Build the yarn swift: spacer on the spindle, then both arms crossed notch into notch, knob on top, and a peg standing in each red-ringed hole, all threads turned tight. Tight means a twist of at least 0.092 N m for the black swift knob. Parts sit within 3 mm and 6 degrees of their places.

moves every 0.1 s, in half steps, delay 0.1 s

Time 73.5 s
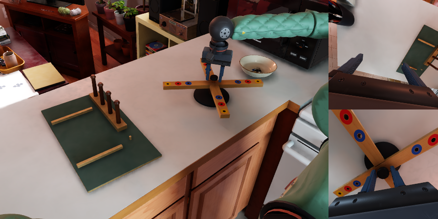C538 R556663506500600500400500504039e682610517 L373605397500600500573500569110e432580288

R502498498500386500500e486508505
R502498500500384500500
R502496500500382500500e488506505
R502498500500384500500
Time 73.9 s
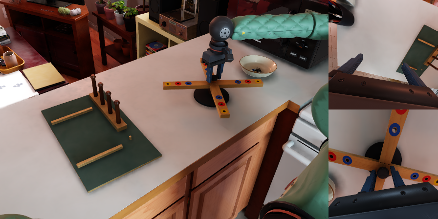C538 R556663506500600500429500429039e682612517 L373605397500600500573500569110e432580288

R502498498500384500500e486506505
R504498498500392500500
R502496500500432500500
R502498500500474500500
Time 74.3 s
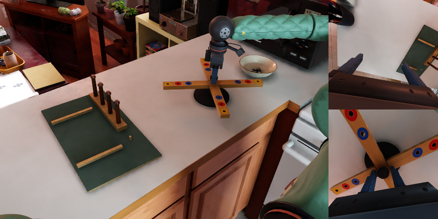C538 R556663506500600500494500400039e682613518 L373605397500600500573500569110e432580288

hold
R502498498500500500486
hold
hold
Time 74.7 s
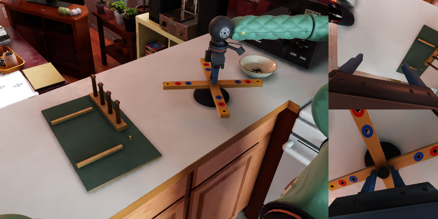C538 R556663506500600500495500400031e682613518 L373605397500600500573500569110e432580288

hold
hold
R502496500500500500494
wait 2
R502498500502548500500
R502498500502594500500e490492503
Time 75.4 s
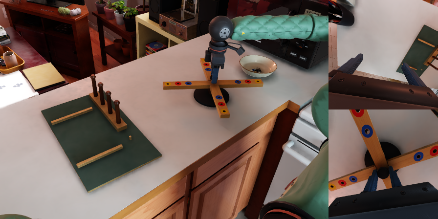C538 R556663506500600500482500402030e682614518 L373605397500600500573500569110e432580288

R502498500500612500500
R502498500500614500500e490488501
R502498500502618500500
R502498498502616500500
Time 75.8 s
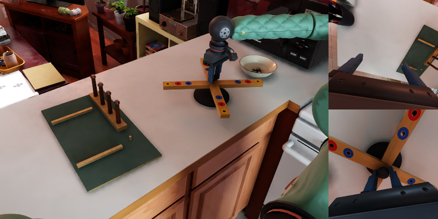C538 R556663506500600500416500446030e682611517 L373605397500600500573500569110e432580288

R502498498500616500500e488488501
R502498498500616500500
R502498498502616500500
R502498498500616500500e488490501
